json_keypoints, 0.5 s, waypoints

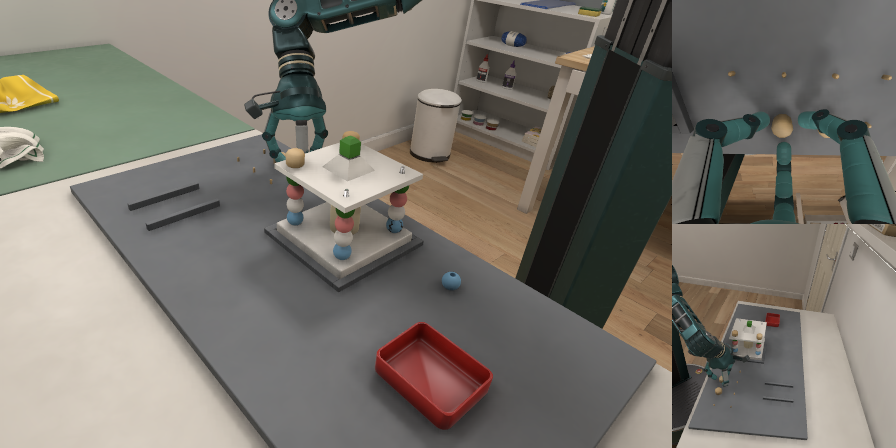R 489 57 41, 0 0 -100, 23 -97 0, 38, tips 0 -27 152, 23 14 152, -23 14 152. Base. Camera 425 835 429, -1 -83 -56, -100 -2 5
{"arm": {"points": [489.2, 57.1, 160.6, 482.6, 84.7, 40.5, 496.1, 28.5, 40.8], "thumb": [0.0, -27.5, 151.9], "index": [23.4, 13.5, 152.3], "middle": [-23.4, 13.5, 152.1]}, "base": [0.0, 0.0, 0.000]}

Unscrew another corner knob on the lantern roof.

{"arm": {"points": [481.4, 67.6, 209.0, 479.8, 97.7, 89.1, 482.7, 38.2, 88.9], "thumb": [0.0, -28.5, 152.9], "index": [23.5, 13.7, 152.4], "middle": [-24.6, 14.1, 152.9]}, "base": [0.1, 0.0, 0.000]}
